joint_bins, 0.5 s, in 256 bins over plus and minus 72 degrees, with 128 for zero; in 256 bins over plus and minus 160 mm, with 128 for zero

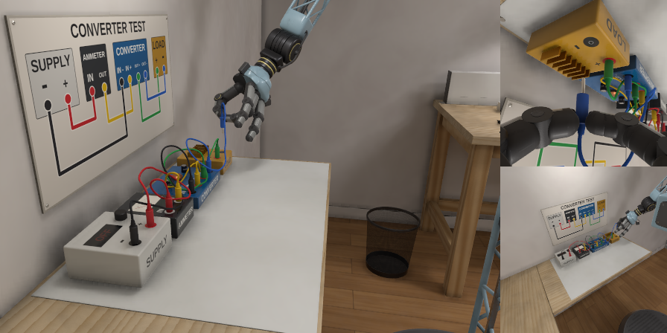R joints 61 79 36 105 51 16 111, 687 -124 135, 47 59 -66, -82 56 -8, 5, tips 0 -16 159, 30 95 176, 0 12 160, -30 95 176. Torso joints 845. Camera 332 932 408, 24 -91 -35, -97 -26 0

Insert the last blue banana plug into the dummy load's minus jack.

126 134 124 121 129 136 131 0 128 124 131 128 127 129 128 135 133 128 126 129 128
